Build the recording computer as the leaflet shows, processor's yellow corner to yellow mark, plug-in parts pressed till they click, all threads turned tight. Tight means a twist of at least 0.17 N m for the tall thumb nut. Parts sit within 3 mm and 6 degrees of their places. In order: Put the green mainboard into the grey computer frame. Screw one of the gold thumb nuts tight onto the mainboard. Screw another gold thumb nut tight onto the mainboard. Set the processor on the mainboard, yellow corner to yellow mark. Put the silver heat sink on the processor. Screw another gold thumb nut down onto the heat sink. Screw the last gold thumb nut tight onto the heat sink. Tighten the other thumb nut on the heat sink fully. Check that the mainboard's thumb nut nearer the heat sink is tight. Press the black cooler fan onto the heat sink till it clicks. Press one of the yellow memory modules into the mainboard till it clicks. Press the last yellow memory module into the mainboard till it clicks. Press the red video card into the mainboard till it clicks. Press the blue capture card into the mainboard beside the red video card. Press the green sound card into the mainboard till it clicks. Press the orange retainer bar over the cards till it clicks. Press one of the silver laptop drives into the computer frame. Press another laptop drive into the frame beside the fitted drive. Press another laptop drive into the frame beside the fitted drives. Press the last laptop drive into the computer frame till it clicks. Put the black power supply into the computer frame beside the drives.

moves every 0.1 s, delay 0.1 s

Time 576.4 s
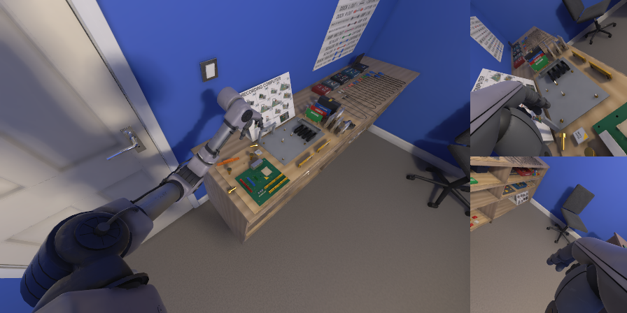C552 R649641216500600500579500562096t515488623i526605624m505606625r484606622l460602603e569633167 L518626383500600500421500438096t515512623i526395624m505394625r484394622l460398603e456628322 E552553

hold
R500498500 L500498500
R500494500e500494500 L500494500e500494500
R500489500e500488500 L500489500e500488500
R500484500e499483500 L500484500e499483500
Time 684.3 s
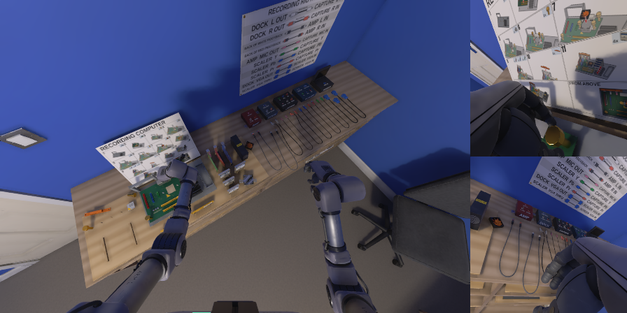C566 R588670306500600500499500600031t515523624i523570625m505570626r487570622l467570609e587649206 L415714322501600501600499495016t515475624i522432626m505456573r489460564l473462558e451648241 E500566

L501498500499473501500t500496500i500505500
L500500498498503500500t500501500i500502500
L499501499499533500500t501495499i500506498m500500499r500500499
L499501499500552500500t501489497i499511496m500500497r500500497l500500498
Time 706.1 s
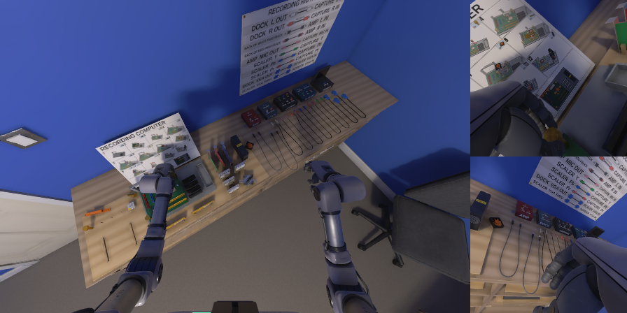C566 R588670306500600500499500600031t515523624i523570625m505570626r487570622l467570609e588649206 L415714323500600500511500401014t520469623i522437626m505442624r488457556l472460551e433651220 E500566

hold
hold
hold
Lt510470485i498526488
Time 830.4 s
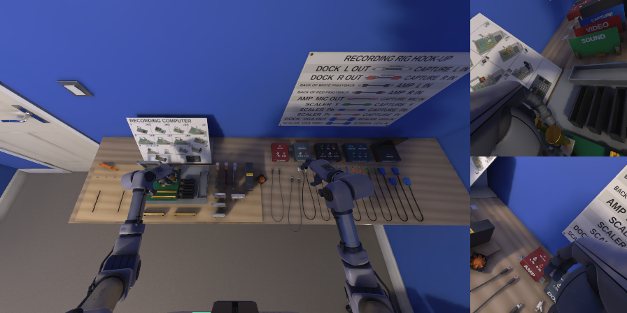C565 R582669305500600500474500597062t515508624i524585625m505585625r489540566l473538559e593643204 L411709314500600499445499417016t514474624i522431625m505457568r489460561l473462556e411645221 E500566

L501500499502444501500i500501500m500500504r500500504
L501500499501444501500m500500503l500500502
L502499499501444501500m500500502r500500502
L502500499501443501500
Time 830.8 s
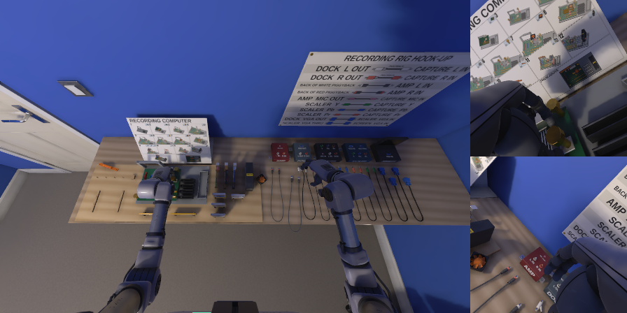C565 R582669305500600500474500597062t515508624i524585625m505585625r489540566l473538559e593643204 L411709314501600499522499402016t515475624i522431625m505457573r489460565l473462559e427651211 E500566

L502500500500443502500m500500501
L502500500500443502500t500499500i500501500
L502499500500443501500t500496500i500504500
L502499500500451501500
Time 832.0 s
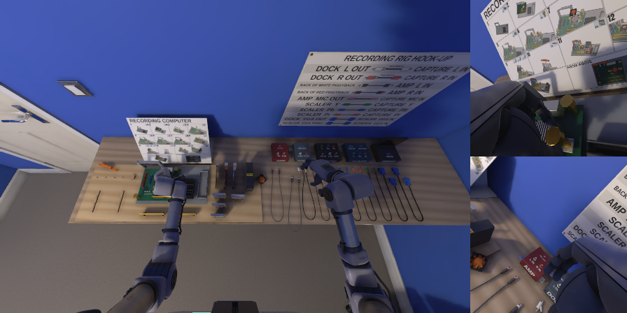C565 R582669305500600500474500597062t515508624i524585625m505585625r489540566l473538559e593643204 L412709313500600499552499414009t515471624i522437625m505457572r489460564l473462557e439652214 E500566

L499500501500556499500t501488497i499513496m500500497r500500497l500500498
L500500501500556499500m500500497l500500498
L500499501500557499500t502489497m500500497r500500497l500500498
L500499501500557499500
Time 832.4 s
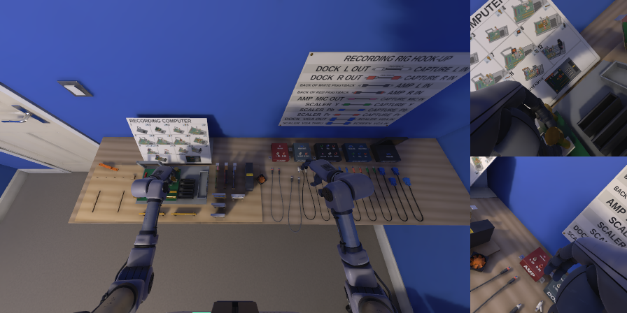C565 R582669305500600500474500597062t515508624i524585625m505585625r489540566l473538559e593643204 L412709314499600500475499403008t514470624i522437625m505457568r489460560l473462555e421649212 E500566

L500500501500557499500i499514495m500500497r500499497l500499498
L500500501500555498500
L500499501499557499500m500500497r500499498l500499498
L501499500499557499500
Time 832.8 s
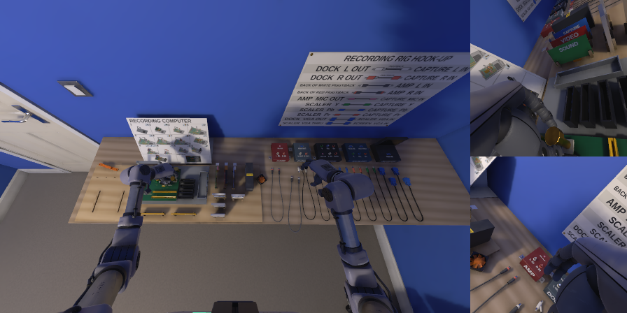C565 R582669305500600500474500597062t515508624i524585625m505585625r489540566l473538559e593643204 L412710315499600501412500452008t515470624i522437625m505457565r488459557l473461553e410643227 E500566

L501499500499556499500
L500499500499549500500t501493498i499509497m500499500r500499500
L500498500499530500500t501498500i500502500m500500501r500500501
Lt500501500i500499500
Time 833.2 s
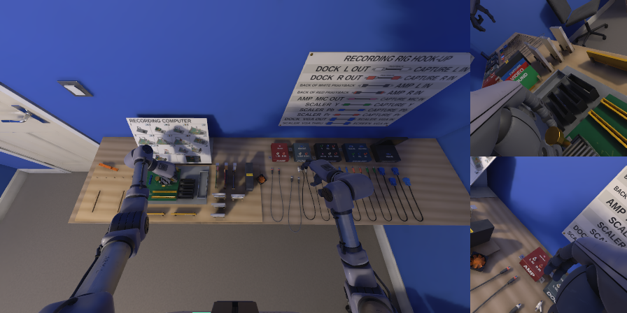C565 R582669305500600500474500597062t515508624i524585625m505585625r489540566l473538559e593643204 L413710315500600501401500517009t515470624i522436625m505456563r488458556l473461552e416635252 E500566

Lr500501500
Lt500501500
Lt500501500i500500499
L500500500t500503500i500498500
L500500500500494500500i500498500
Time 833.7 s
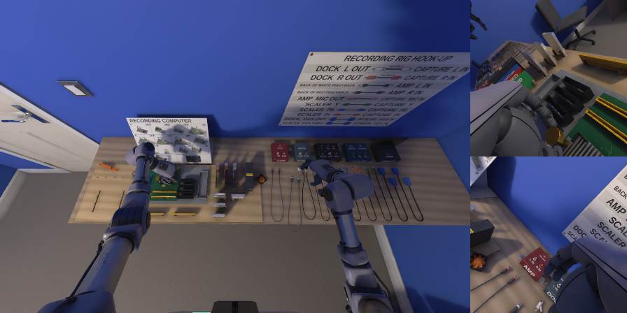C565 R582669305500600500474500597062t515508624i524585625m505585625r489540566l473538559e593643204 L412709315500600500404500526012t515472624i522434625m505457564r488459557l473461552e418633256 E500566

L499501500500474500500
L498501499499454500500t500501500m500500504r500501504l500501503
L499501498500446500500t500501500m500500506r500501506l500501505
L500500499501444500500m500500506r500501506
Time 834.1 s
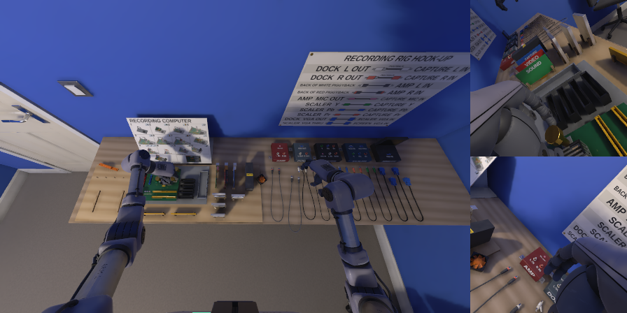C565 R582669305500600500474500597062t515508624i524585625m505585625r489540566l473538559e593643204 L412709315499600499400499492015t515474624i522432625m505457565r488459557l473461552e413638245 E500566

L500500498501445500500m500500504r500500504l500500504
L500500498501444499500m500500503r500500503
L500500499502443500500m500500503l500500502
L500500499502444500500r500500502
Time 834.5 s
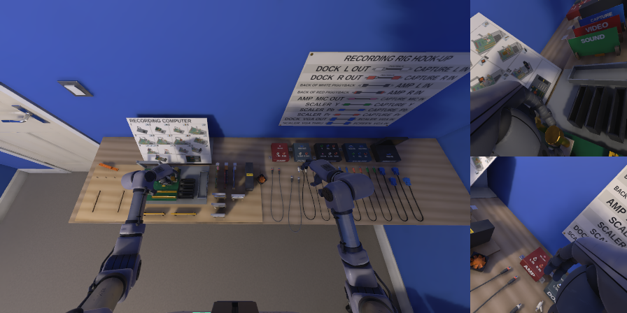C565 R582669305500600500474500597062t515508624i524585625m505585625r489540566l473538559e593643204 L412709314500600498445498417016t514475624i522432625m505457572r489460564l473462558e412645221 E500566

L501500499501444501500l500500501
L501500498501445501500
L502500499501443501500
L502500499501444502500
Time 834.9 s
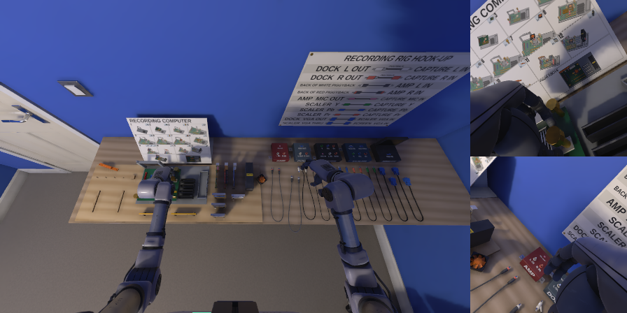C565 R582669305500600500474500597062t515508624i524585625m505585625r489540566l473538559e593643204 L411709314501600499512499401016t514475624i522432625m505457574r489460566l473462559e427651211 E500566

L502500500500444502500
L502500500500444502500t501498500i500502500
L502500500500444502500t501496500i500504500
L502499500500450502500
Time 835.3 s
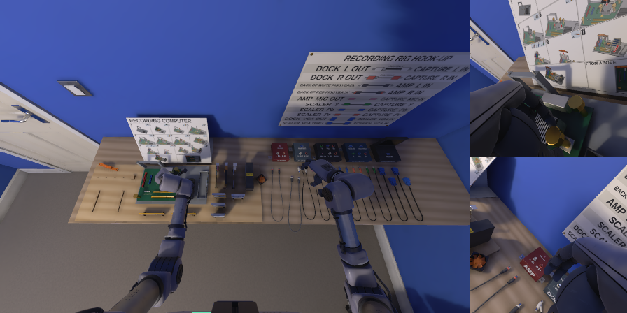C565 R582669305500600500474500597062t515508624i524585625m505585625r489540566l473538559e593643204 L412710313501600500586499449014t515474624i522433625m505457574r489460566l473462559e443652218 E500566

L501499500500471501500t500497500i500504500
L500500500499497501500t500497500i500499500
L499500500499525500500t500499500i500502500
L499500500499545500500t500494499i499507498m500500499r500500499l500500499
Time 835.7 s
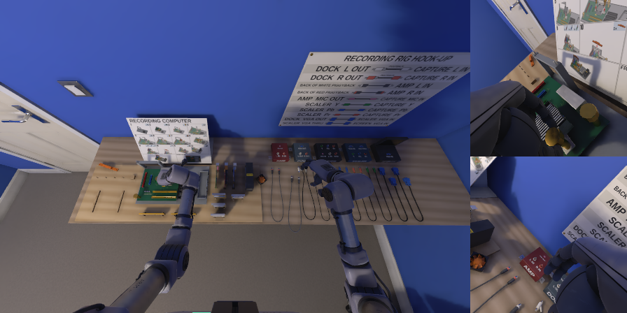C565 R582669305500600500474500597062t515508624i524585625m505585625r489540566l473538559e593643204 L412709313500600500598500479011t515472624i522435626m505457574r489460566l473462559e448650227 E500566

L498501499500555500500t501489497i499513496m500500497r500500497l500500497
L499500501500556500500t501487496i499513495
L499500501500557499500t501486496i499514495m500500497r500500497l500500498
L499500501501557499500i499514496m500500497r500500497l500500498
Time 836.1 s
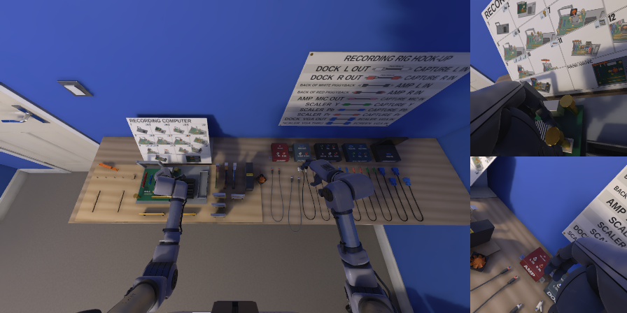C565 R582669305500600500474500597062t515508624i524585625m505585625r489540566l473538559e593643204 L412709314500600499552499415008t515470624i522437625m505457571r489460563l473462557e439652214 E500566

L499500501501556499500m500500497l500500498
L500500501500556499500m500500497r500500497l500500498
L500500501500557499500
L500500501500557498500m500500497r500499497l500499498
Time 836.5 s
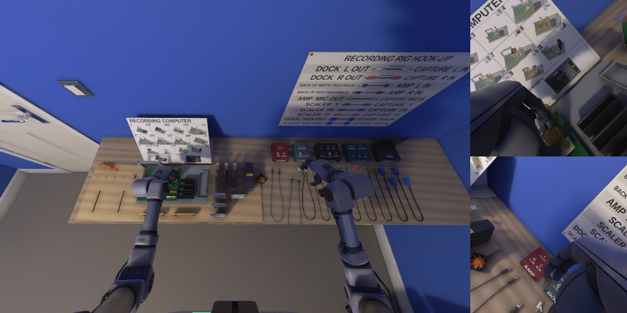C565 R582669305500600500474500597062t515508624i524585625m505585625r489540566l473538559e593643204 L412709314499600499474499403008t514470624i522437625m505457567r489460560l473462554e422650212 E500566

L500500501500556498500
L500500501500556499500t503487496m500500497r500499498l500499498
L501500501499556499500
L501500501499557499500
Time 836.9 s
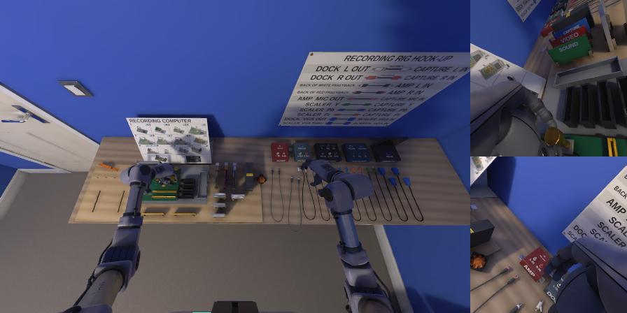C565 R582669305500600500474500597062t515508624i524585625m505585625r489540566l473538559e593643204 L412710315499600500418499443008t514470624i522437626m505457565r488459557l473461552e410643227 E500566

L501500500499557499500i499514495m500499499r500499499l500499499
L501499500499550499500t501492498i499509497
L501499500499529500500t500498500i500502500m500500501r500500501l500500501
L500499500499504500500t500501500i500500501m500501501r500501501l500501501
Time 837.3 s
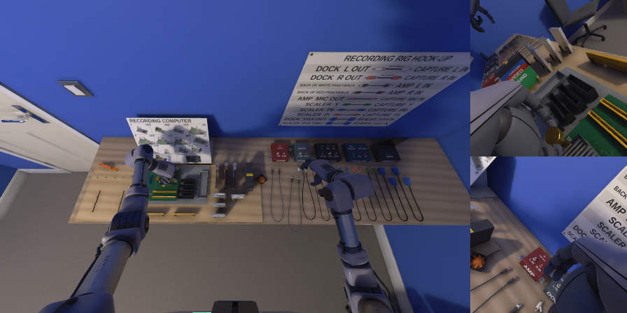C565 R582669305500600500474500597062t515508624i524585625m505585625r489540566l473538559e593643204 L413709315500600500403500523009t515470624i522436626m505456563r488458556l472460551e416635253 E500566

L499500500499475501500i500499500
L499500500500455501500t500501499
L499501498500446500500t500502500i500500499
L499500498501443499500t500504500i500498499
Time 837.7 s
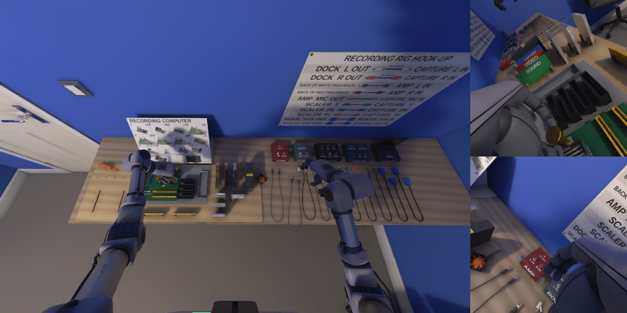C565 R582669305500600500474500597062t515508624i524585625m505585625r489540566l473538559e593643204 L412709315499600499402498482011t515472624i522434626m505457564r488459557l473461552e414638245 E500566

L499500499501445499500t500503500
L500500498501444500500i500498500
L500500499501443500500t500501500m500500504r500501503l500501503
L501500498502443500500m500500506r500501506l500501505
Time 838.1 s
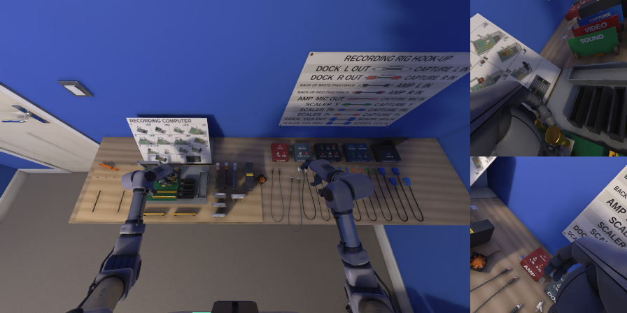C565 R582669305500600500474500597062t515508624i524585625m505585625r489540566l473538559e593643204 L412709314500600498445498417015t515475624i522432625m505457564r488459557l473461552e412645221 E500566

L500500499501444501500t500501501m500500506l500501505
L501500499501444501500m500500506r500500505l500500504
L502500500501444501500
L502500499501444502500r500500503
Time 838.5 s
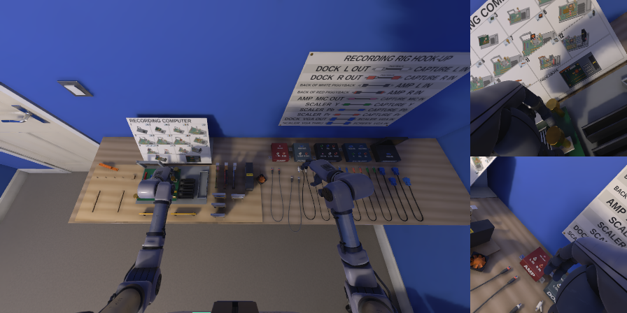C565 R582669305500600500474500597062t515508624i524585625m505585625r489540566l473538559e593643204 L411709314501600499513499401017t515476624i522431626m505457571r489460563l473462558e427651211 E500566

L502500499500444502500l500500501
L502500500500443502500t500497500i500502500m500499501
L502500500500443502500t500494500i500505500
L502499500500451502500
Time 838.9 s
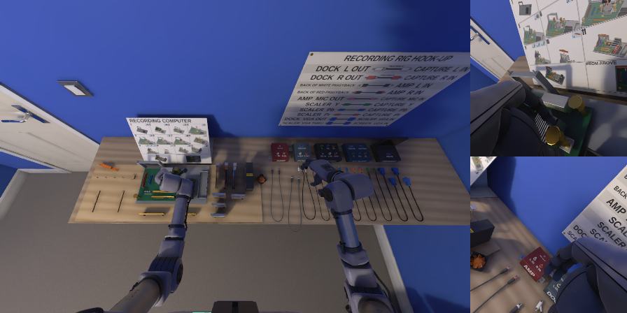C565 R582669305500600500474500597062t515508624i524585625m505585625r489540566l473538559e593643204 L412710313501600500586499449015t515474625i522432626m505457574r489460566l473462559e443652218 E500566

L501499500499472501500t500495500i500505500
L500499500499496501500t500499499i500502499
L499500500499525500500t501494498i499507498m500500499r500500499l500500499
L499501500499545500500t501488496i499512496m500500497r500500497l500500497
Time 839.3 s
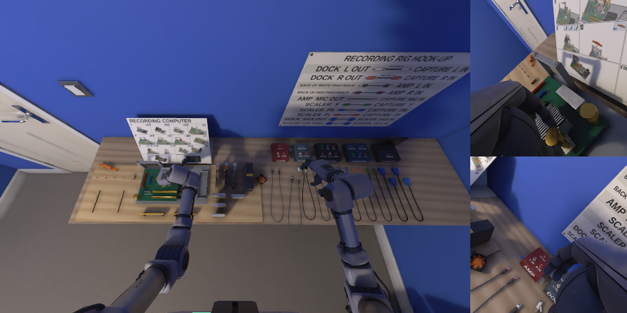C565 R582669305500600500474500597062t515508624i524585625m505585625r489540566l473538559e593643204 L412709313500600500597500475011t515471624i522435626m505456574r489460566l473462559e448650227 E500566

L498500500500554500500t502486496i499514495
L499500500500557500500t501486496i499513496m500500497r500500497l500500498
L498500500500557500500m500500497r500500497l500500498
L498500501501556499500m500500497r500500497l500500498
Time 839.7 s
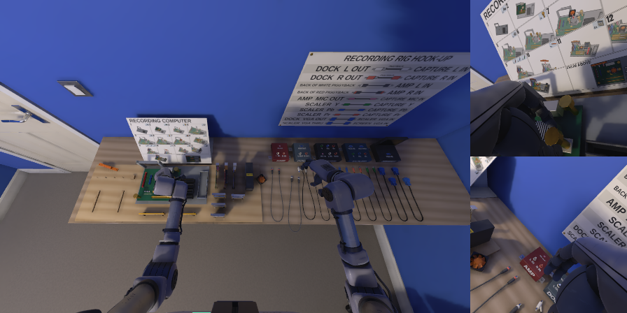C565 R582669305500600500474500597062t515508624i524585625m505585625r489540566l473538559e593643204 L412709314500600499551499414008t515470624i522437625m505456571r489460563l473462556e439652214 E500566

L499500501501556499500m500500497r500500497l500500498
L499500501500556499500
L499500501500557499500m500500497r500499497l500499498
L499500501500557499500
